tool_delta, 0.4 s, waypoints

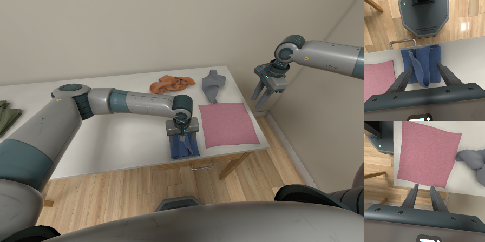R 358 512 467, 0 100 0, -13 0 99, 40. L 1 629 311, 0 100 -1, -99 0 -16, 85. Base. Head -8 55. Camera 1489, 0 82 57, 100 0 0

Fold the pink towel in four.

R500500500 L500444471500500500500 B500500500
